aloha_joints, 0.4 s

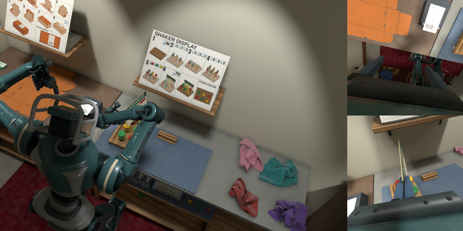R joints 129 10 -114 129 -117 95 126, 434 -64 275, 85 -23 -47, -21 -97 11, 2. L joints 114 79 -83 117 -71 115 -137, 332 361 302, 0 0 -100, 0 -100 0, 110. Torso joints 329. Base. Camera -507 -572 1566, 62 16 -77, 39 -91 12
[1.998, 1.380, -1.456, 2.043, -1.232, 2.001, -2.398, 1.00, 2.255, 0.181, -1.995, 2.254, -2.042, 1.650, 2.194, 0.02, 0.329, 0.000, 0.000, 0.000]

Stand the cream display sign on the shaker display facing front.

[1.998, 1.381, -1.456, 2.043, -1.233, 2.001, -2.399, 1.00, 2.247, 0.138, -1.958, 2.334, -2.141, 1.584, 2.165, 0.00, 0.330, 0.000, 0.000, 0.000]
